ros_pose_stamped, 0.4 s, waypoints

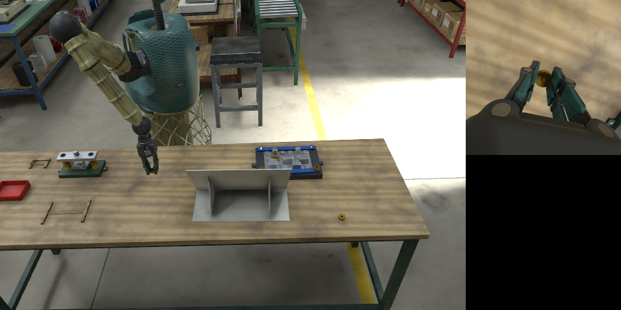R 549 -332 87, 13 -4 -99, -50 -87 -3, 25. Base. Camera 1933 -629 1276, -68 36 -64, 51 86 -5
pose: {position: {x: 0.5487, y: -0.3320, z: 0.0874}, orientation: {x: 0.964, y: -0.258, z: 0.070, w: 0.002}}
gripper: {position: 0.0246}
base: {forward: 0.0000, left: 0.0000, turn_left: 0.000}

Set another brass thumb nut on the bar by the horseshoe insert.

pose: {position: {x: 0.5676, y: -0.3799, z: 0.1308}, orientation: {x: 0.972, y: -0.058, z: 0.218, w: 0.066}}
gripper: {position: 0.0000}
